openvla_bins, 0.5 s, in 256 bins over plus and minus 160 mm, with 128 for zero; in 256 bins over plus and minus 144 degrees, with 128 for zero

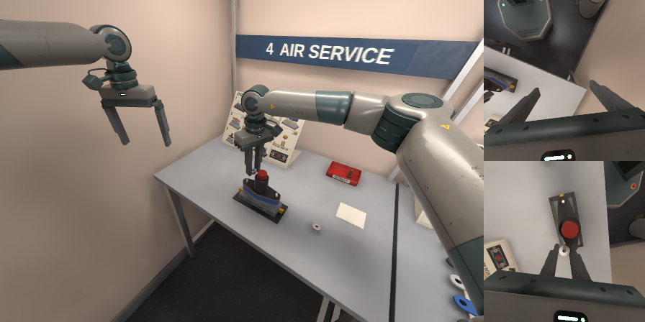R 41 33 658, 0 79 61, -84 33 -43, 27. L -304 -64 566, 0 80 60, -100 -4 5, 128. Base. Camera 1403, 0 -80 -60

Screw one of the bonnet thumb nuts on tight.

122 138 132 128 127 127 33 128 128 128 128 128 128 255 128 128 128
